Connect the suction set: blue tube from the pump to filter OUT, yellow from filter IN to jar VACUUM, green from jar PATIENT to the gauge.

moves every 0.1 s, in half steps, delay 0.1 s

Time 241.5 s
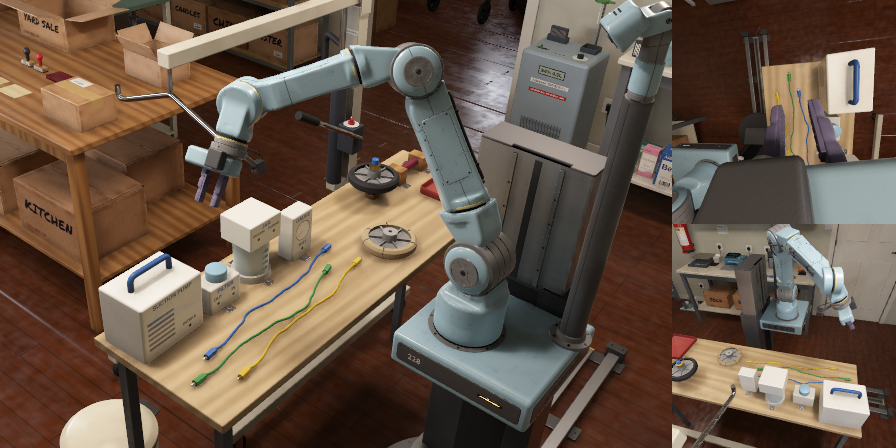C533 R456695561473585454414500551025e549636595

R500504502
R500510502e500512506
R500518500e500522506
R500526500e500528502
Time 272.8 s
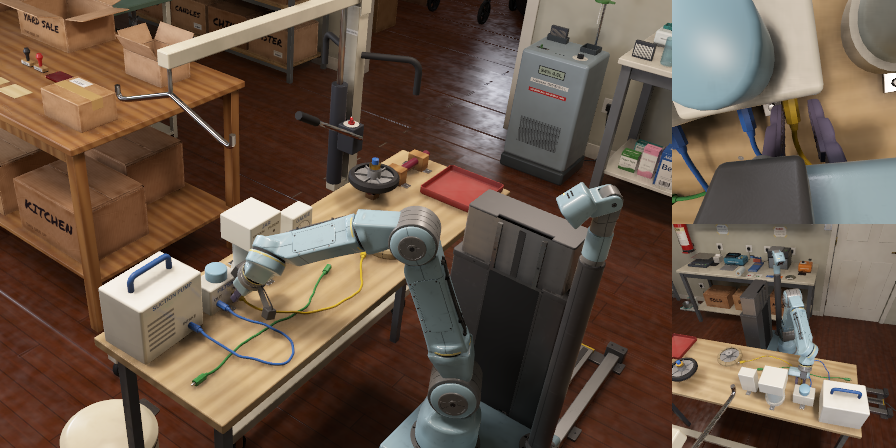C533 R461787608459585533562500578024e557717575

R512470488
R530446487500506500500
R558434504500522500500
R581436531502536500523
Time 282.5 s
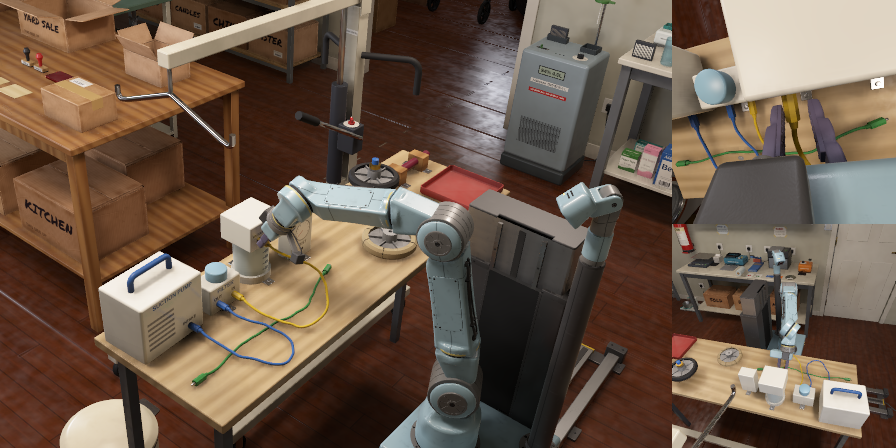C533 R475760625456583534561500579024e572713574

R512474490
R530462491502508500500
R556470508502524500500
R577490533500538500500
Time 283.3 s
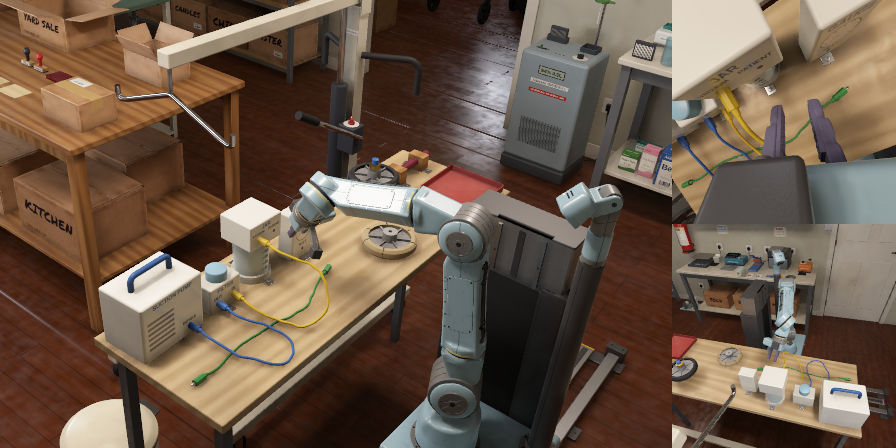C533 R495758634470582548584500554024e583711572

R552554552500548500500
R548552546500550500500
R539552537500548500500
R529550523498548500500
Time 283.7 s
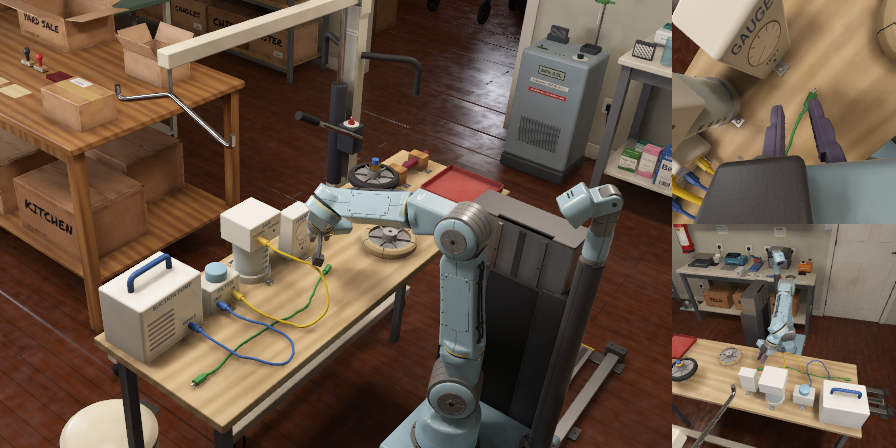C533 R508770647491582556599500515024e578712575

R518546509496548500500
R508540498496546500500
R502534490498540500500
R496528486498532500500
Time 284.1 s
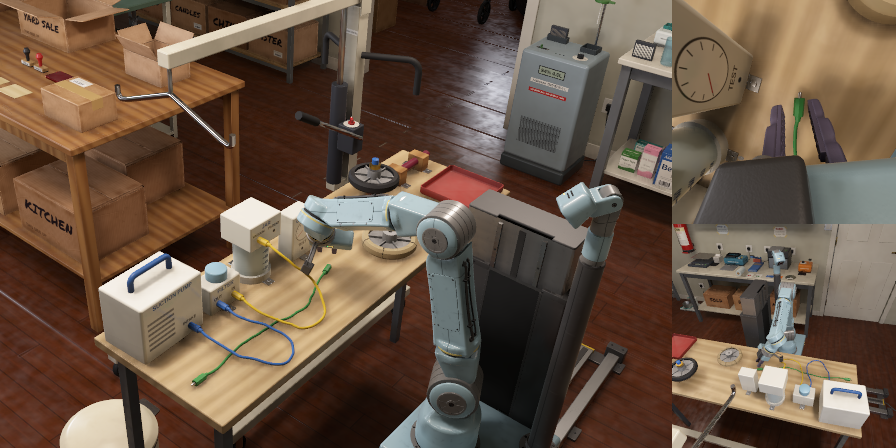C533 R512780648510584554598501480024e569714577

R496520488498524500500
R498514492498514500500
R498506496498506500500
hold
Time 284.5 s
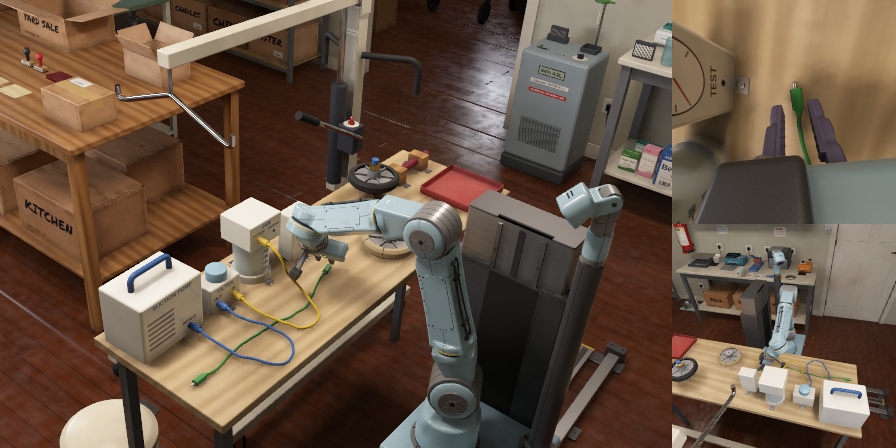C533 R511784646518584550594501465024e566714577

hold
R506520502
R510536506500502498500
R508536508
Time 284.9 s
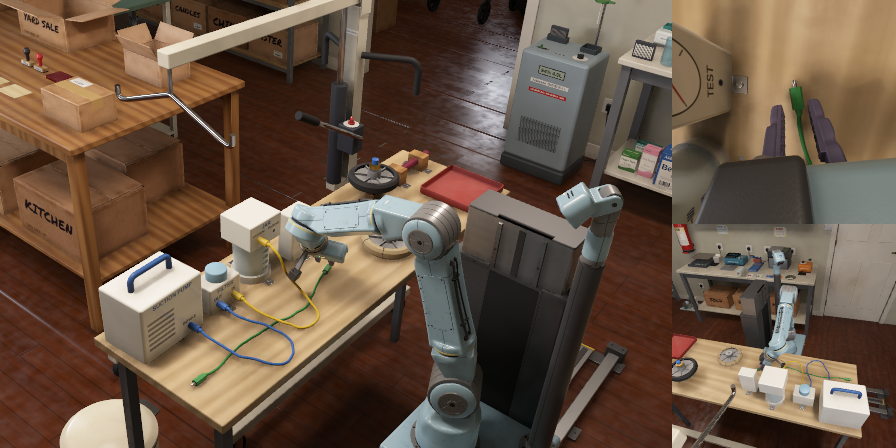C533 R512786646518585550594501465024e565715578

R504530506
R502518504
R500508502500500500500
R500502500
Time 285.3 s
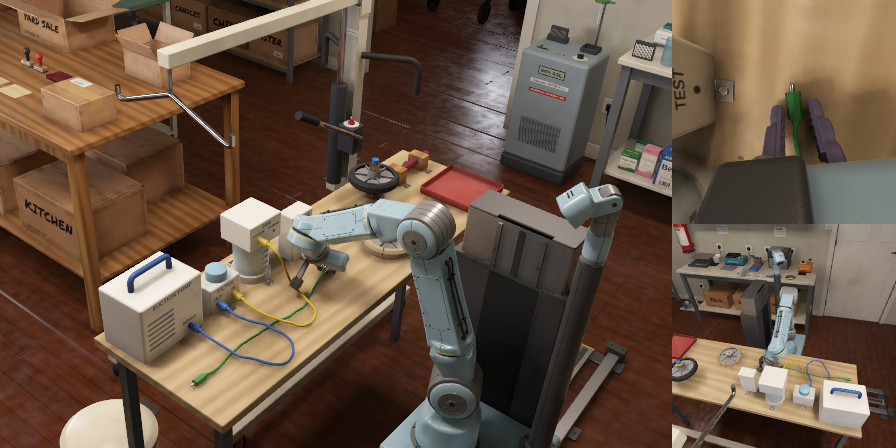C533 R513792647519585549593500464024e563715579

hold
R500500500500500500476
hold
hold
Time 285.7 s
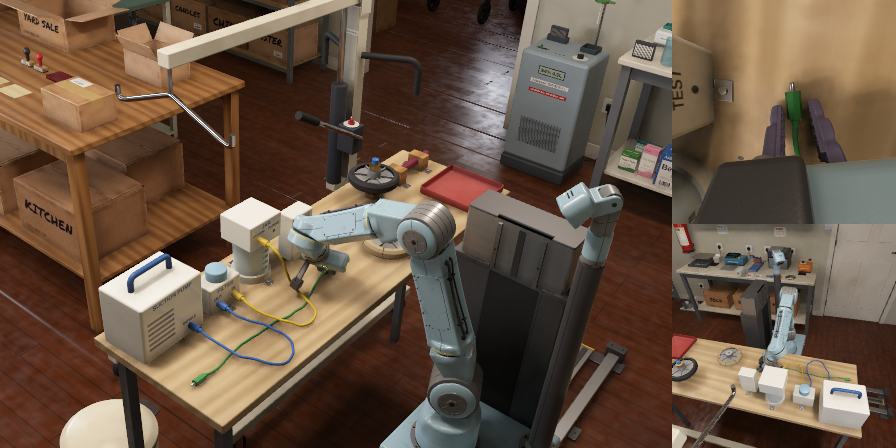C533 R513792647519585549593500464018e563715579

hold
hold
hold
hold
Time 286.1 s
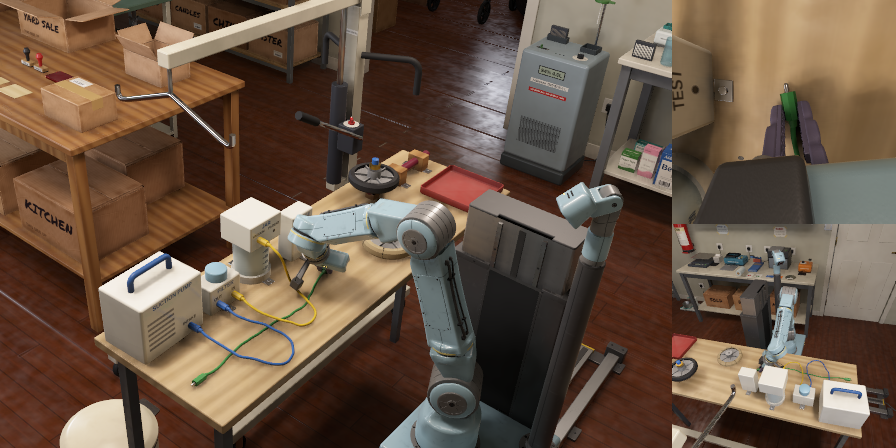C533 R513792647519585549593500464014e563715579

hold
R500472502500496500500
R500440506500490500500
R500420510500472500500
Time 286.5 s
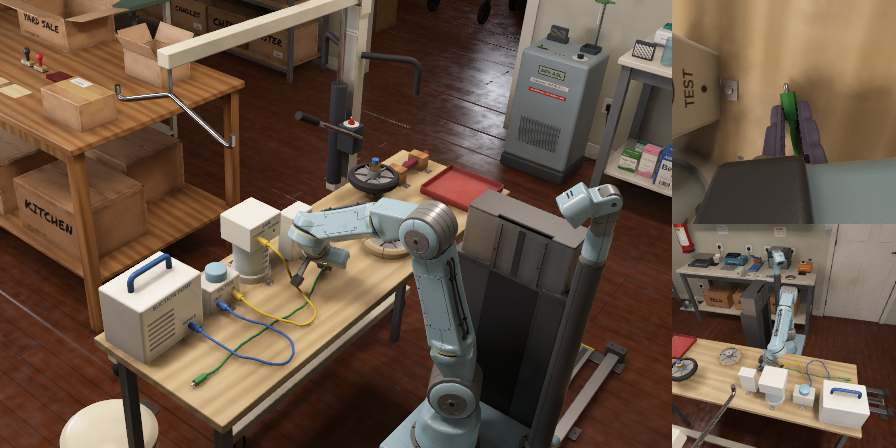C533 R513786648517585550595500468014e566714578

R494418512500456500500
R486426502498448502500
R474440491498446502500
R465448481500446500500
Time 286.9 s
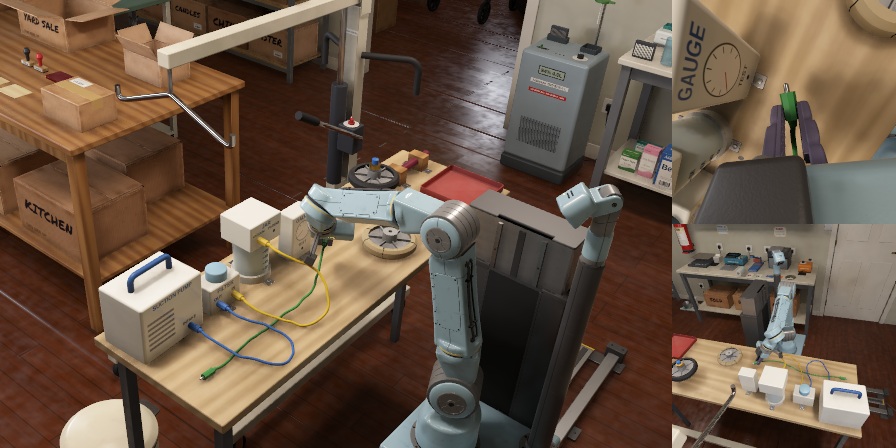C533 R511771649500586552600501499014e574713576

R459452473502446500500
R457456468500446500500
R455458464500446500500
R451460460500444500500
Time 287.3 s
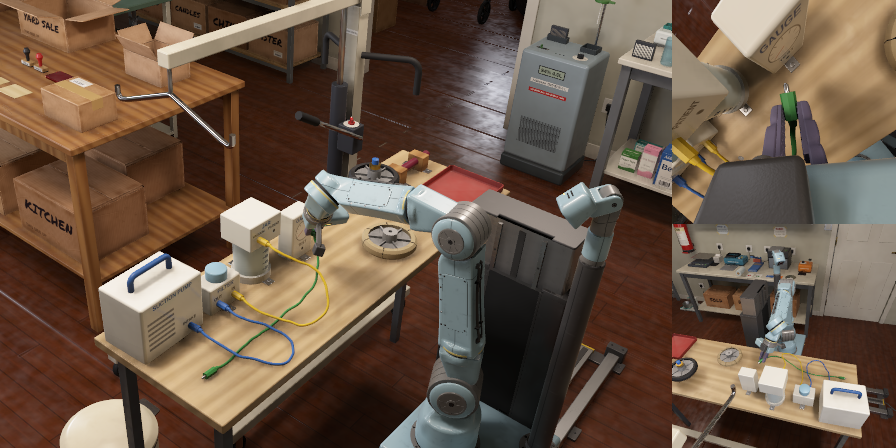C533 R502761643480585548592500539014e580712574

R451462460500446500500
R457466466500454500500
R465472469500460500500
R475480477500470500500
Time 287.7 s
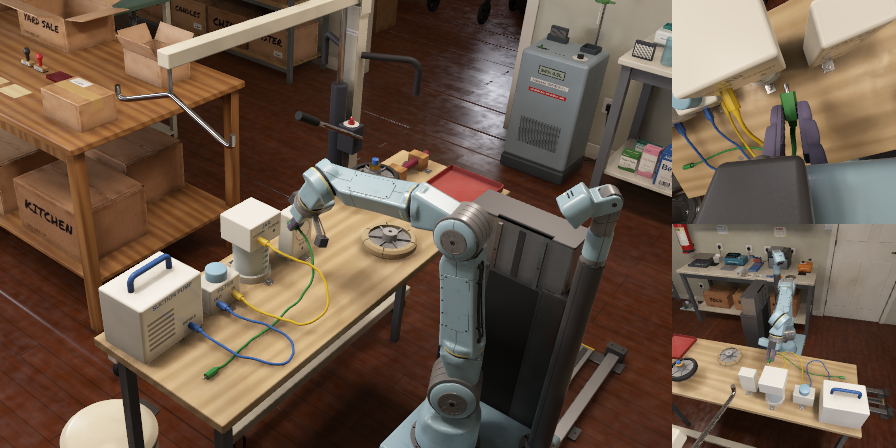C533 R491752633462585536568500573014e580712573

R481486485502480500500
R492494492500490500500
R498498498
hold
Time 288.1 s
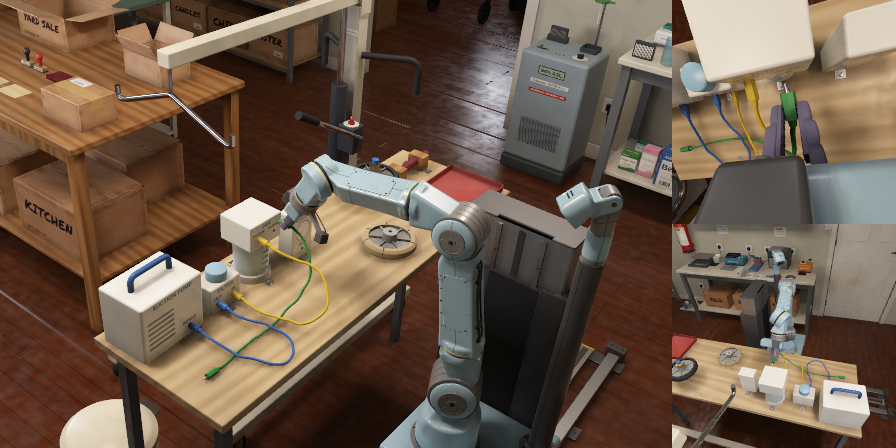C533 R489750631459585533561499579014e580712573

hold
R498520504
R496538510
R492544512
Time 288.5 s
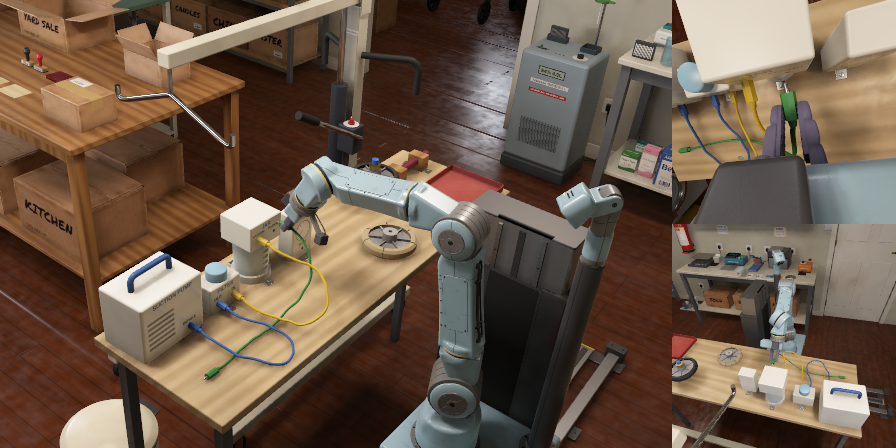C533 R488755632459585533561499579014e579712574

R492536510
R490526508
R490512508
R490506508
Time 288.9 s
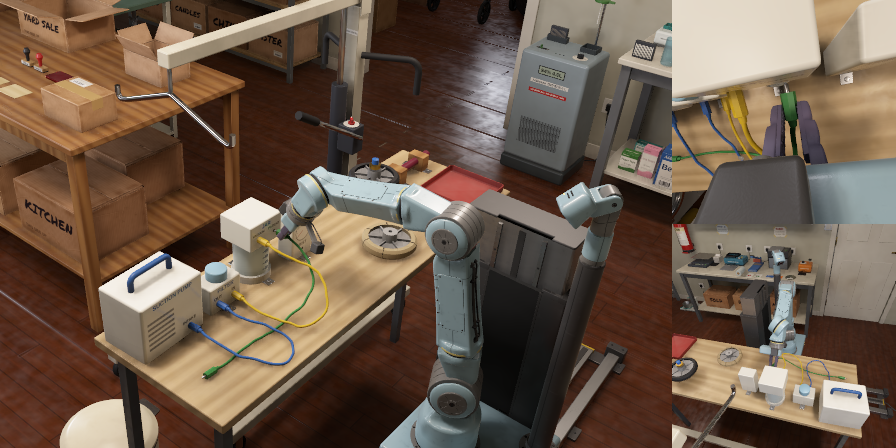C533 R486760634459585533561499579014e576712575

R488500508
R484500513
R483502517
R481504519
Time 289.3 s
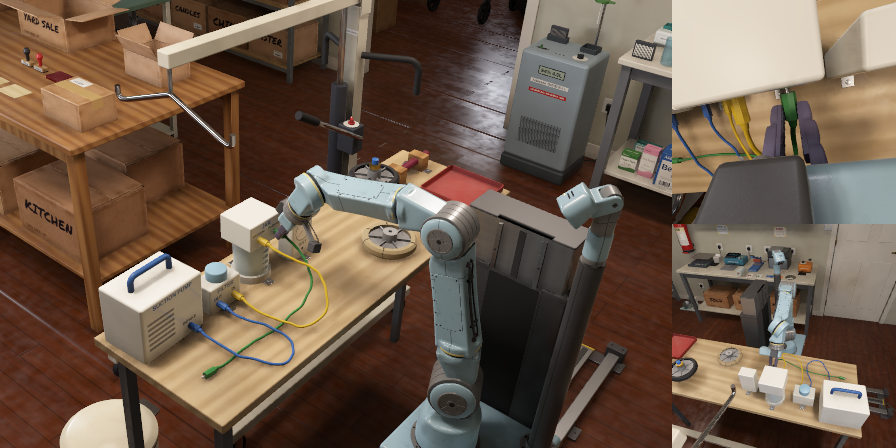C533 R485760635459586532561500579014e574712575

R477504521502500502500
R479504521
R475504523
R475504523
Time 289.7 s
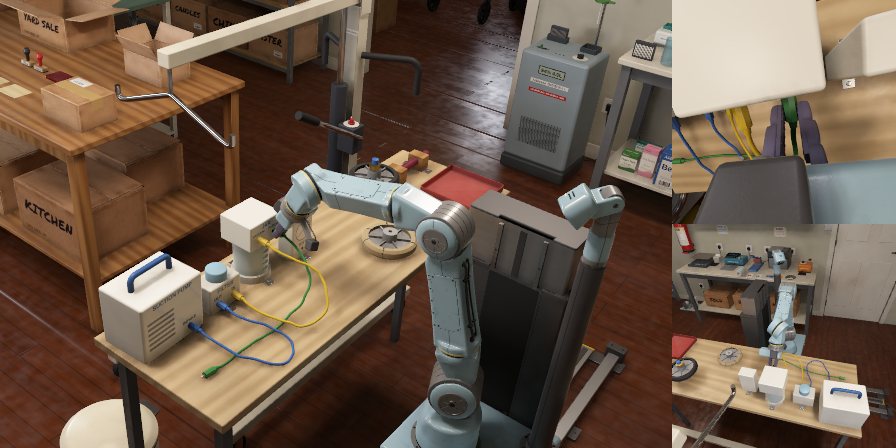C533 R483760636460587531562500579014e571713576

R479504521
R487504514
R494504510
R498504506
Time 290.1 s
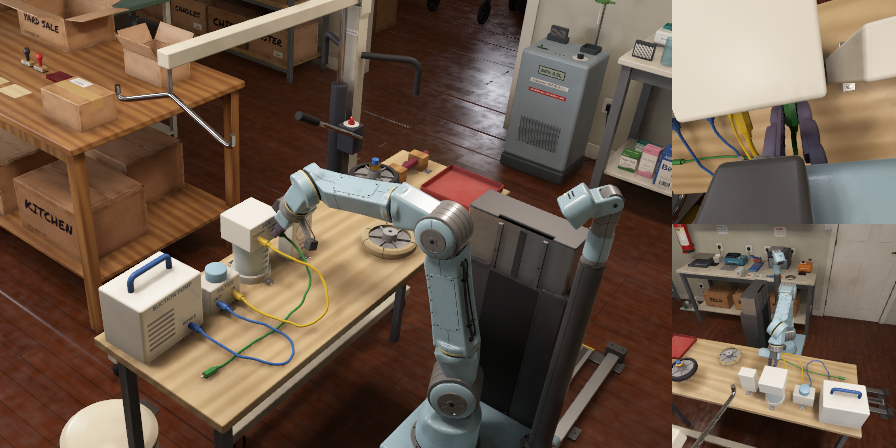C533 R483760636459586532561500579014e571713576

R502502502
hold
hold
R500500500500500500500
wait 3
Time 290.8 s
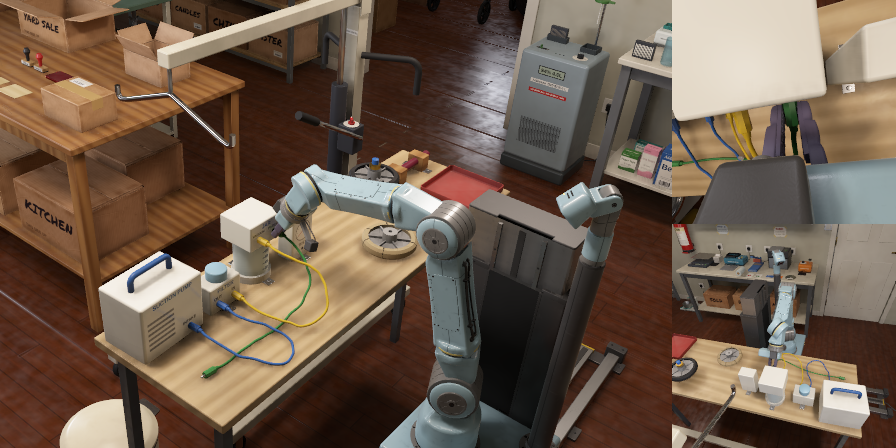C533 R483760636458585532561500579014e572713576

R500500500500500500510
hold
hold
hold
R502498500
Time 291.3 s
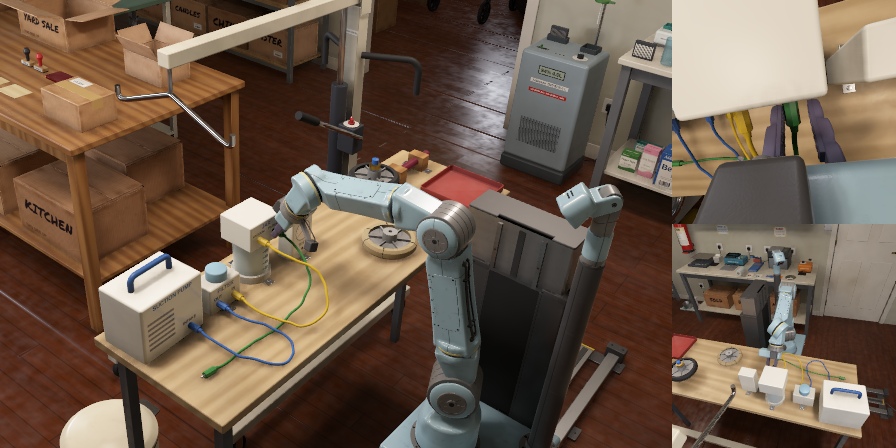C533 R483760636458585532561500579024e572713576

R510482494
R519460481
R518450451500488500500
R509454420500472500500
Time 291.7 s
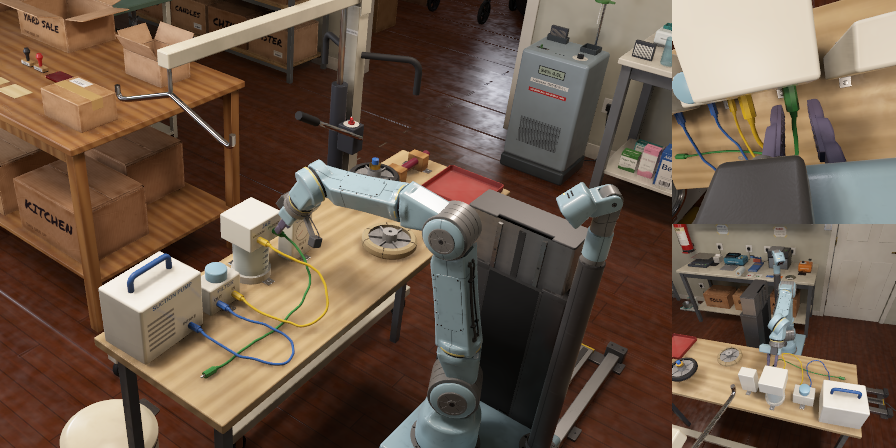C533 R486753631457585531558500581024e577712574

R494476402500460500500
R480504397500452500500
R468526399500450500500
R464534401500450500500
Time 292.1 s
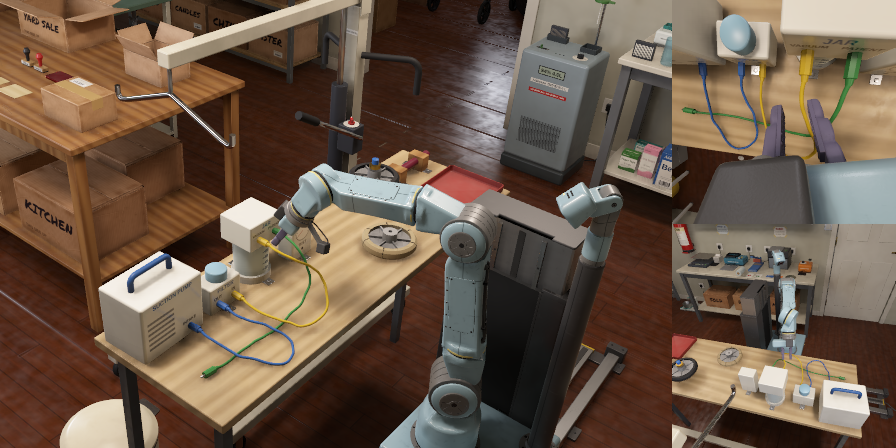C533 R482753609449585515528499596024e583711571

R461542405498450500500
R461546407498450500500
R461548405500450500500
R463548407500450500500
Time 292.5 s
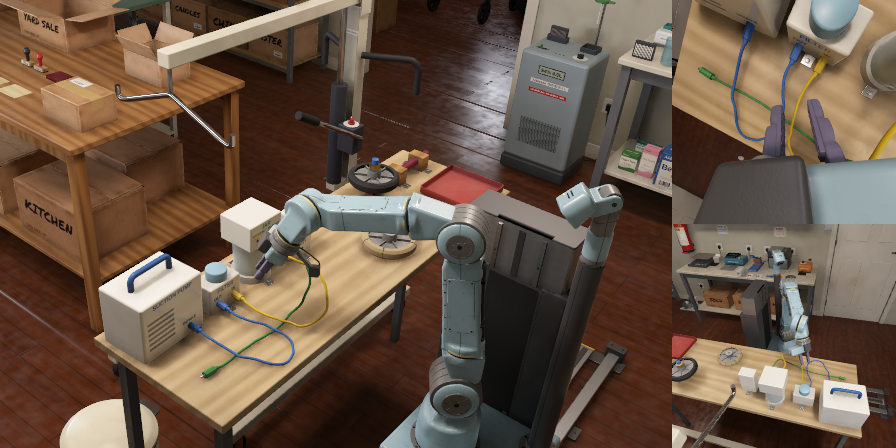C533 R473762588448585495490499599024e579712571

R461552405498450500500
R461552409498452500500
R461552409498450500500
R459552411498450500500
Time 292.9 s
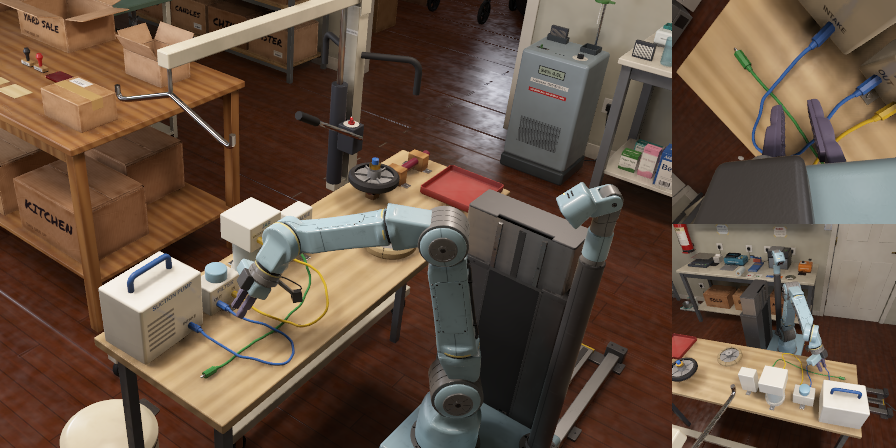C533 R466772570452585478458500591024e571713570

R463548419500456500500
R470540431500462502500
R478530449498472502500
R485522467498482500500
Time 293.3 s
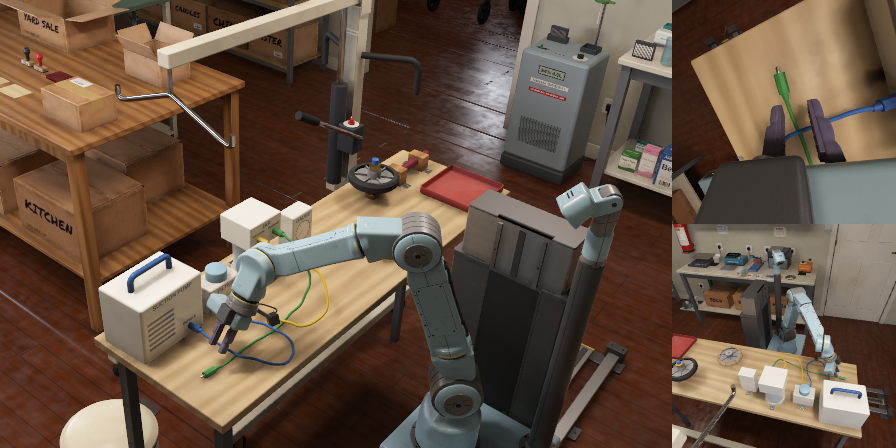C533 R458783552462585463430500571024e555717569

R493510480500490500500
R498502494500496500500
hold
hold
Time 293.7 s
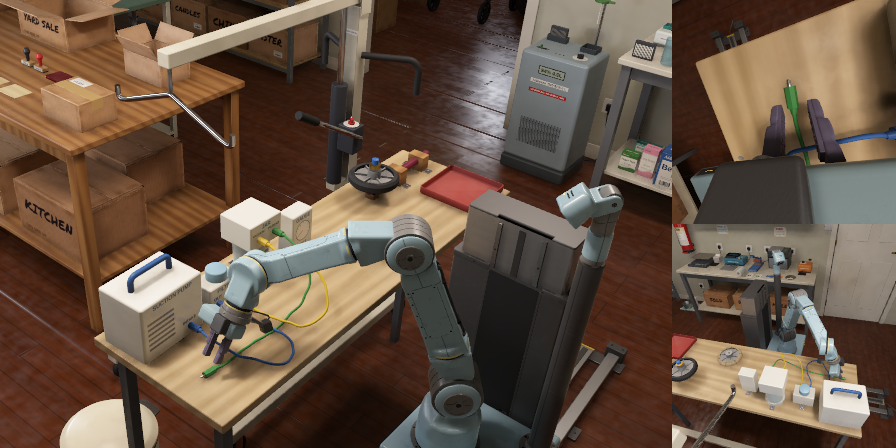C533 R457784550464585461427500568024e553718569

R500518492
R498536486
R496536488
R496528494
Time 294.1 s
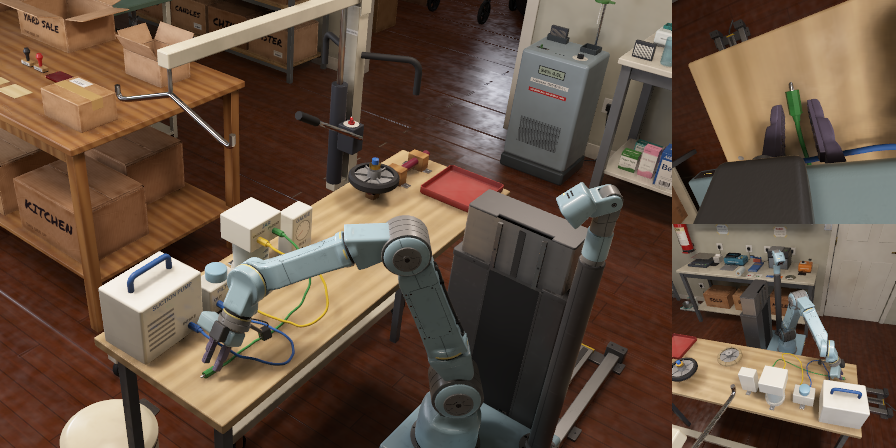C533 R456790548464585461427500568024e551719568

R498518498
R500506500
hold
R500500500500500500476
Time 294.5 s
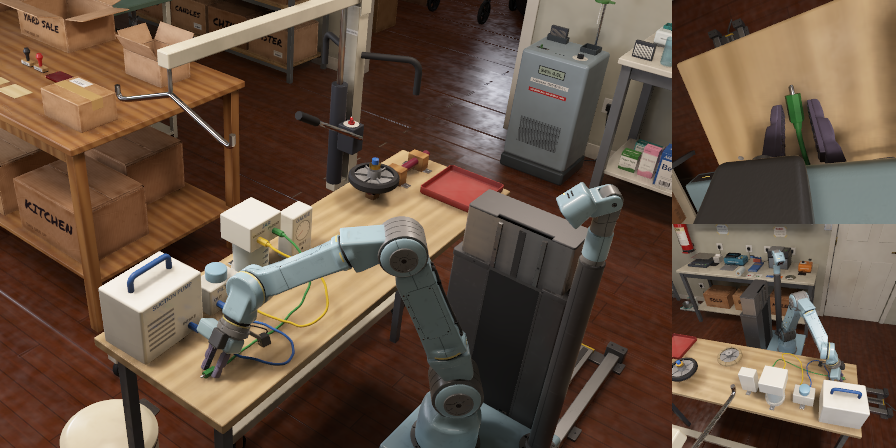C533 R456792548464585461427500568024e550719568

hold
hold
hold
hold
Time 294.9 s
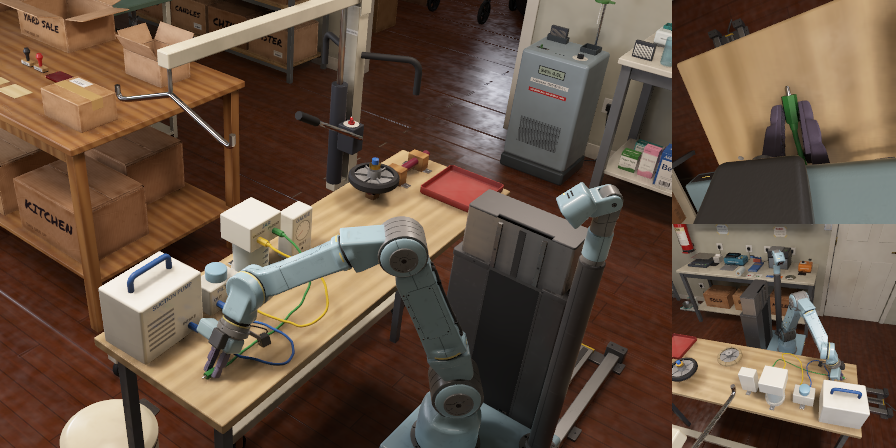C533 R456792548464585461427500568015e550719568

hold
hold
hold
R500474504500502500500
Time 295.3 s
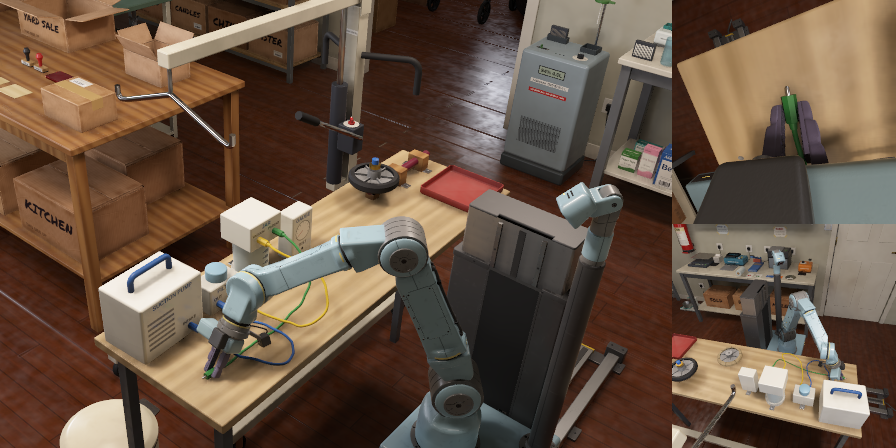C533 R456792548464585461427500568014e550719568

R504444510500506500500
R517418527500514502500
R528408547500522502500
R538410567500528502500
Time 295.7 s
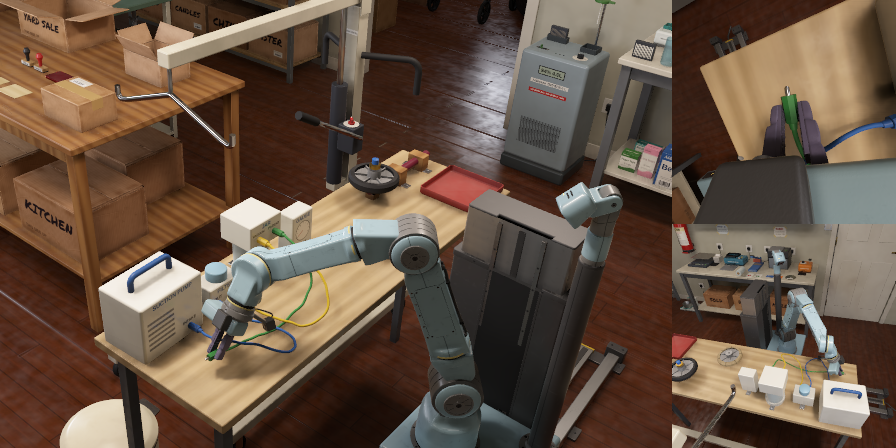C533 R459776554459584465434499575014e560716568

R545424578500532500500
R549436586500536500500
R551444590502538502500
R553452594502540502500
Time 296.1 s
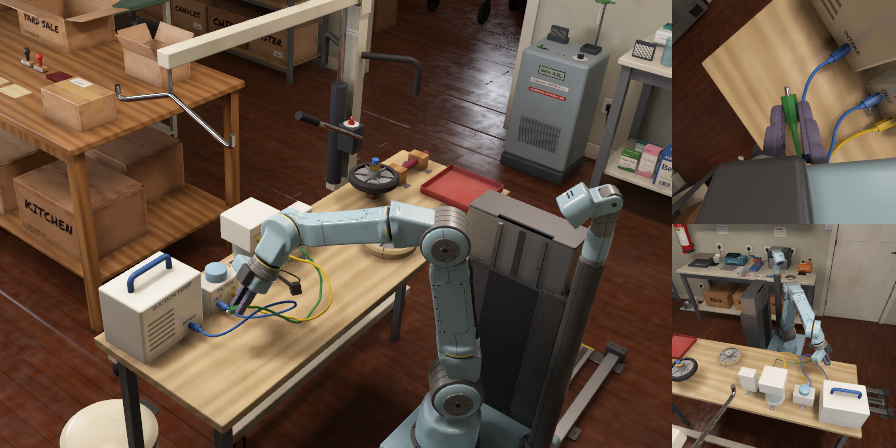C533 R470761572450584477457499590014e575712570

R554458598500540500500
R554464602500540500500
R554472604500540500500
R554480604500542500500
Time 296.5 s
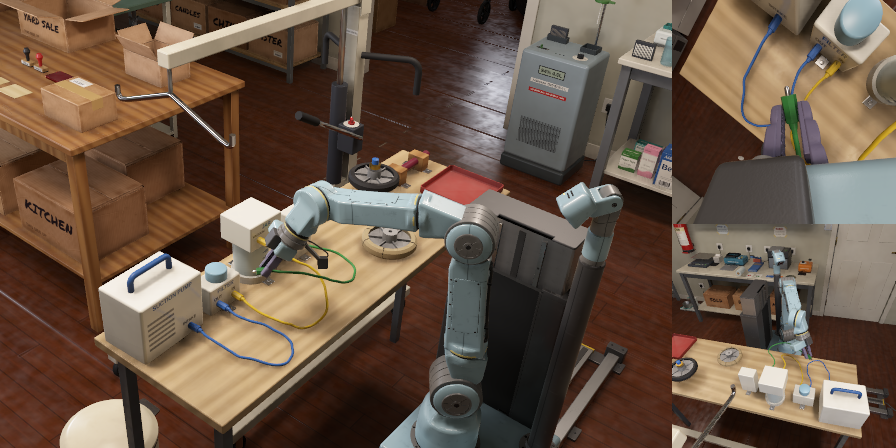C533 R482753595445583493486499599014e587711571

R554490606502542500500
R554500610502542500500
R550510608500542500500
R546524608500542500500
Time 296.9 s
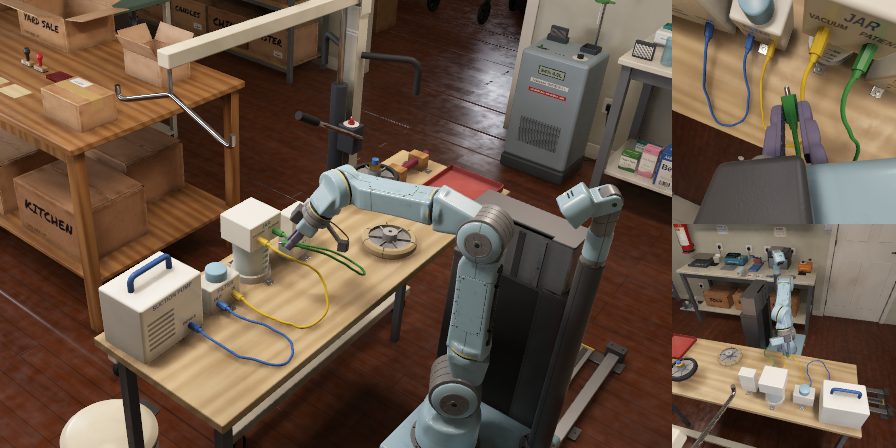C533 R494753618446583511519499598014e592711571

R542536607500540498500
R538550603498540498500
R534558601498538498500
R527556587500534498500
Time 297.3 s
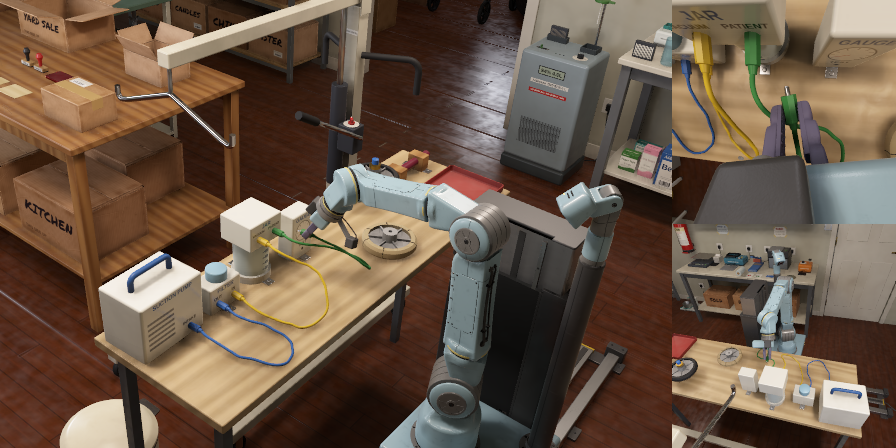C533 R503763642452584525547500588014e586711574

R520548569500528498500
R516536549500520498500
R511524534500512498500
R505512516
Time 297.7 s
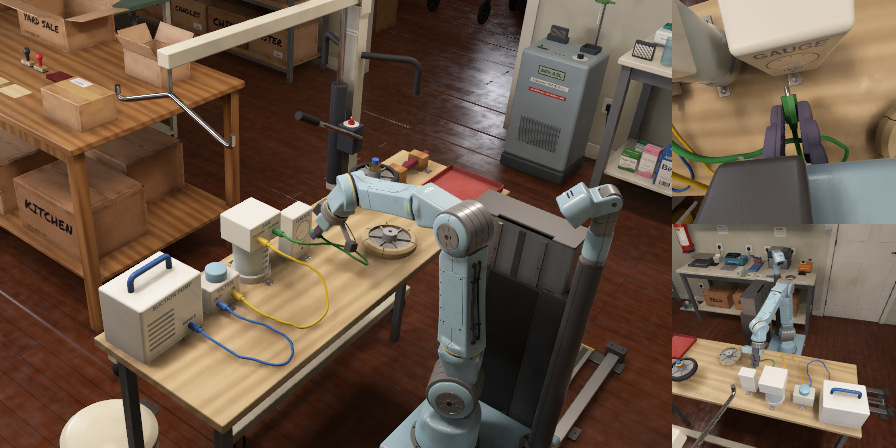C533 R506771653458585532561500580014e580712577

R500504504500502500500
hold
R500500500
R500504500
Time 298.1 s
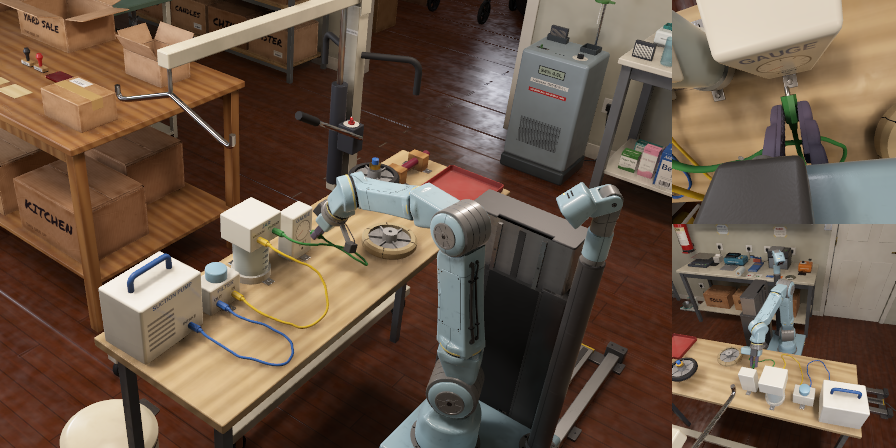C533 R506772654458585533561500579014e580712577

R498522502
R496540502498500498500
R496548504
R496548504
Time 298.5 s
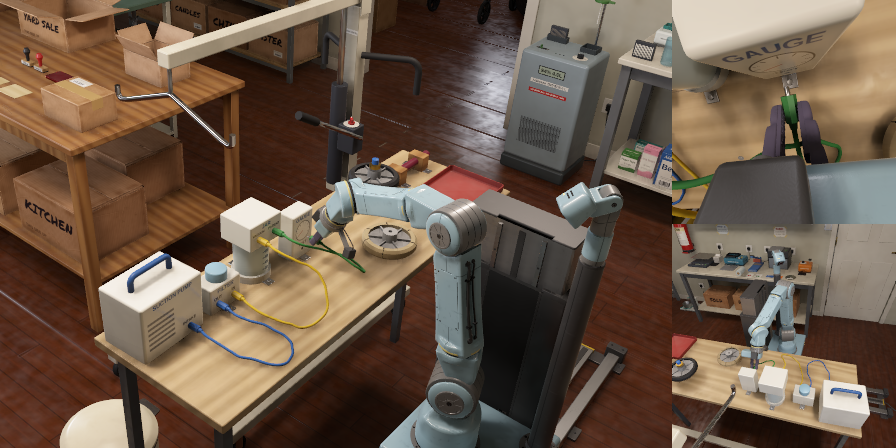C533 R506779654459585532561500579014e577712578

R492544506
R488538508500498498500e479506519
R490524508
R490512510
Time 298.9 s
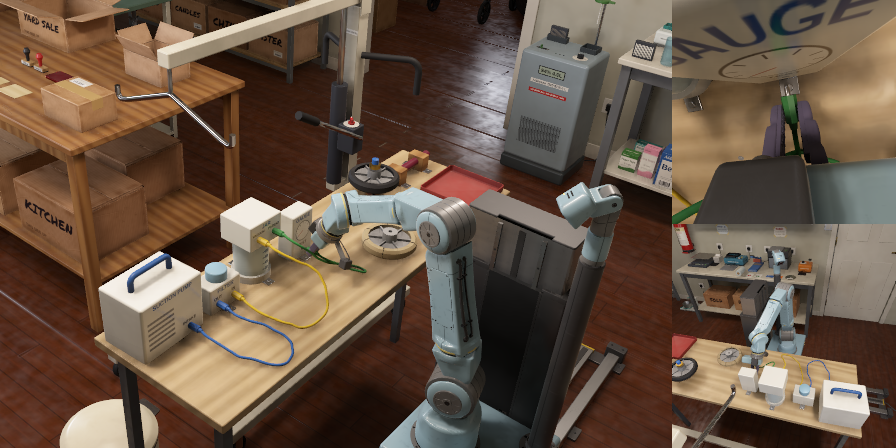C533 R504787656459586532561500579014e572713581

R488504508
R486502508
R486500508
R486500510500500500500
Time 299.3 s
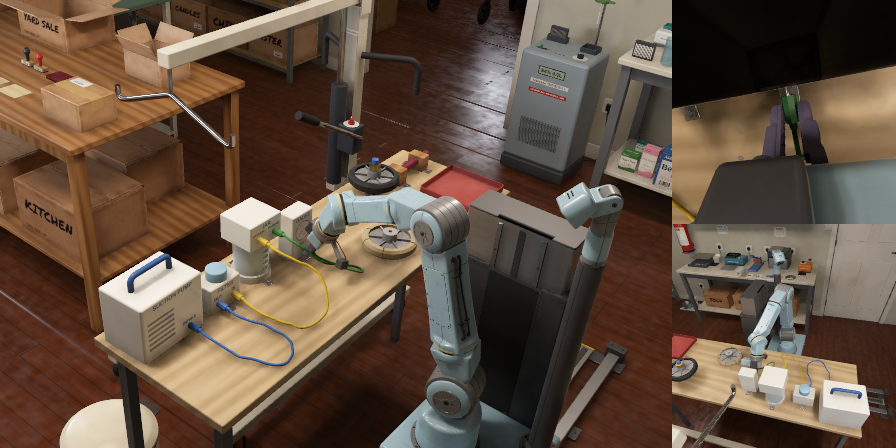C533 R502787658460586531561500579014e570714583

R483502515
R481502515
R479502517
R479502517
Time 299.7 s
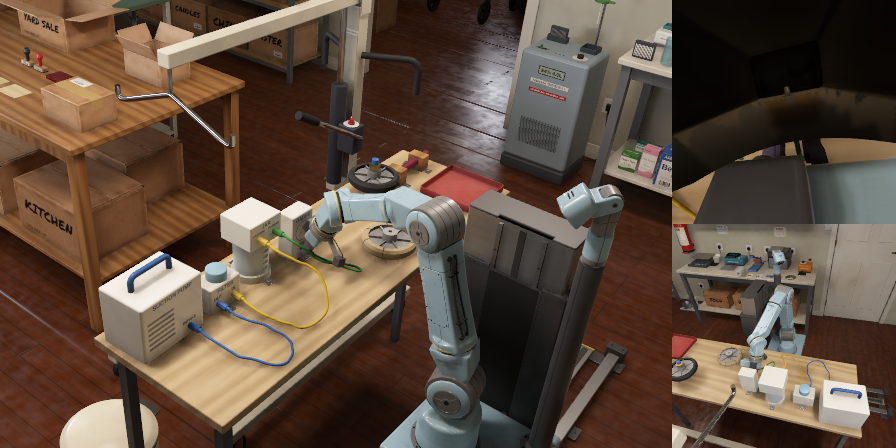C533 R500787659460587530561500579014e568715584

R477502519
R479502517
R484502513
R490502508
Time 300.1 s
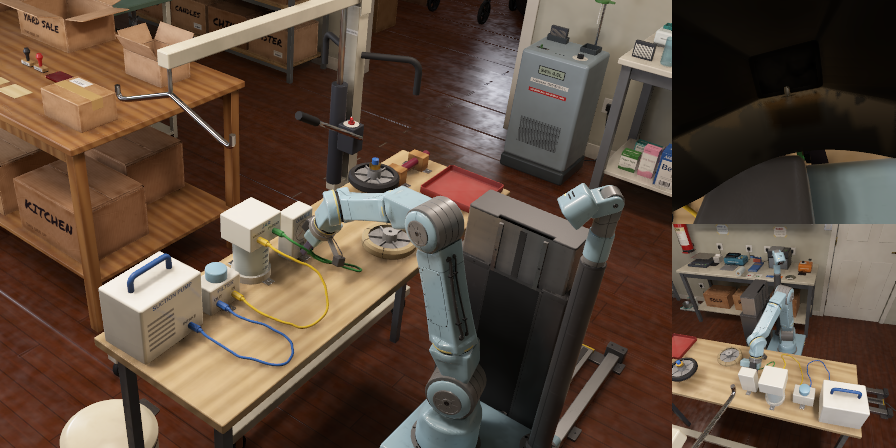C533 R500787659461587530561500579014e567715584

R494502504
R498502502
hold
hold
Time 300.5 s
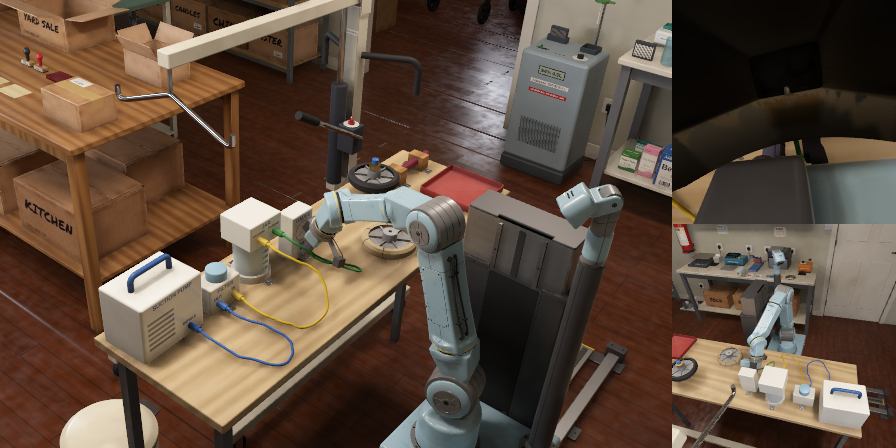C533 R500787659460586531561500579014e568715583

R498502502500500502510
hold
hold
hold
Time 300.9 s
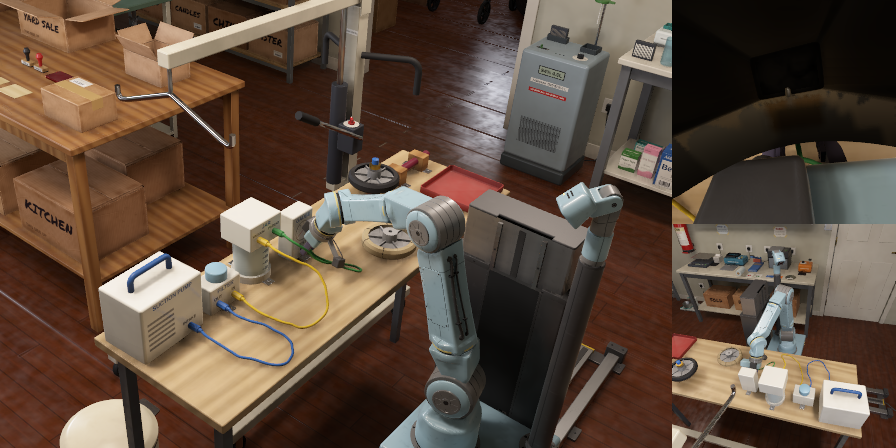C533 R500788659459586531561501579024e568715584

R506488496
R514468488
R523444477
R529426471
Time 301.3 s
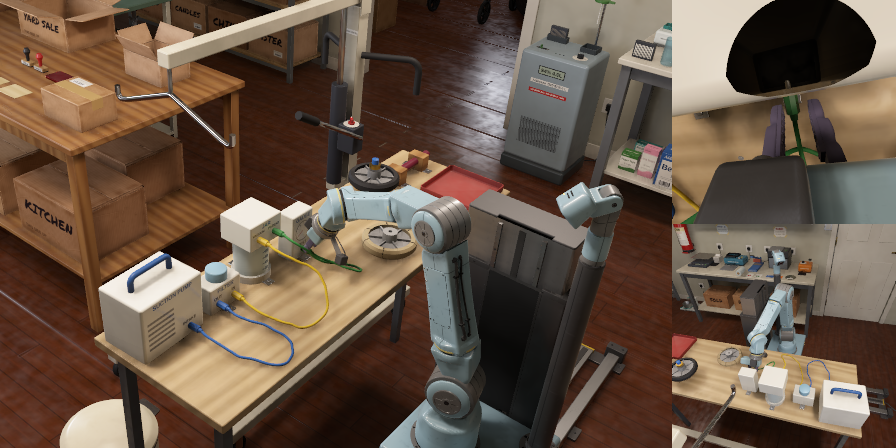C533 R503781656459586531561500579024e573713580

R535412469500500500540
R537408471500500500540
R535414475500500500540
R529428479500500500535
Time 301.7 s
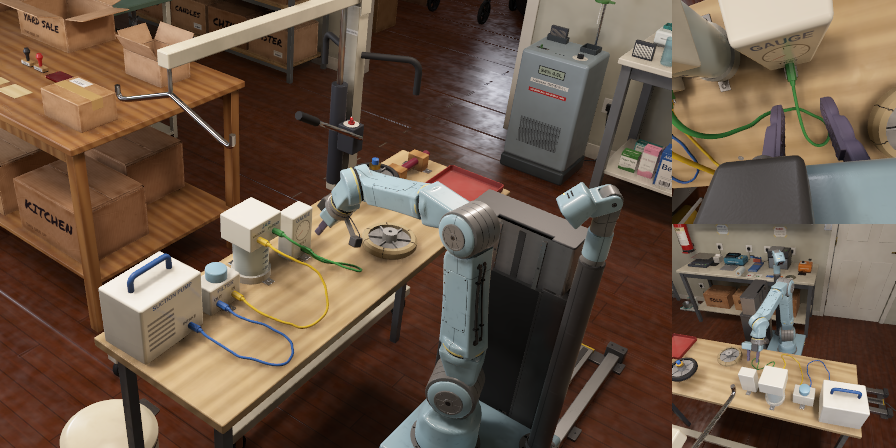C533 R511762650459586531561500579050e587711574

R523444483
R516460487
R508476492
hold
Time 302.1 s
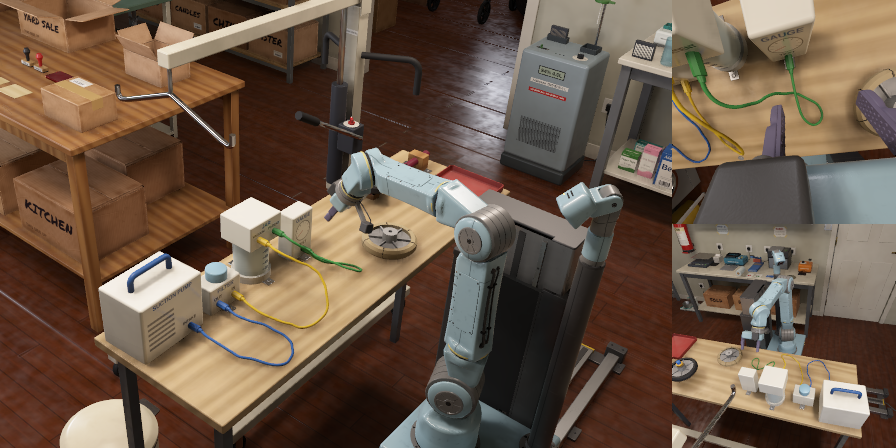C533 R515752647459586531561500579072e592711572

hold
hold
hold
hold
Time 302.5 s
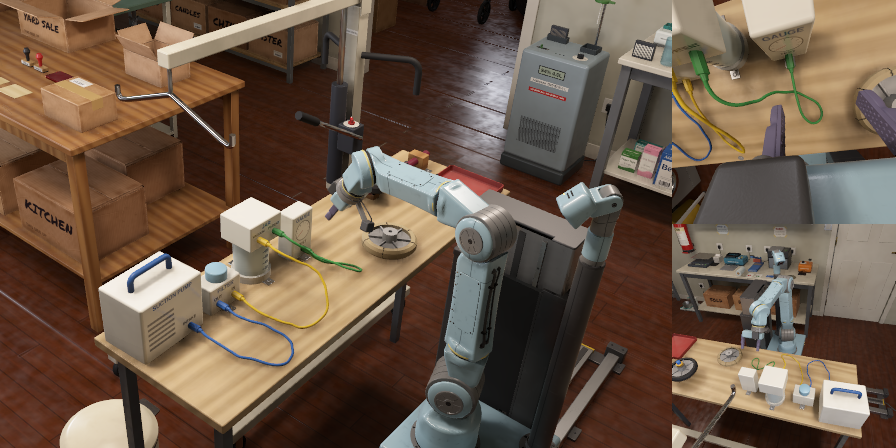C533 R515752647459586531561500579072e592711572

hold
hold
hold
hold
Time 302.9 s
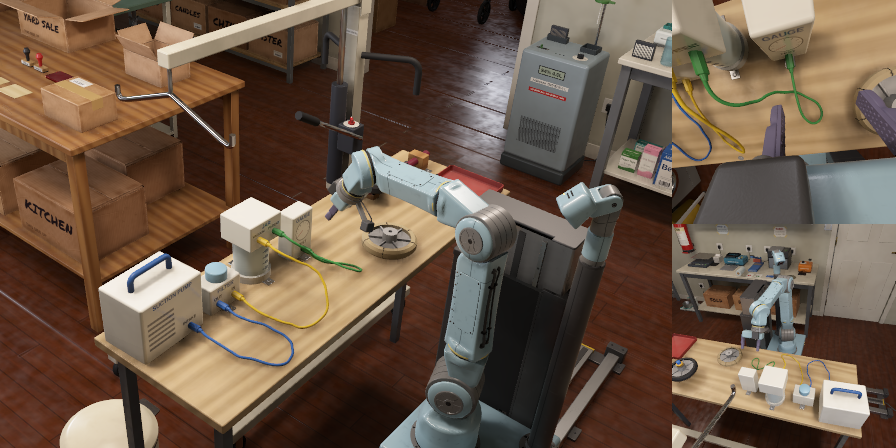C533 R515752647459586531561500579072e592711572

done
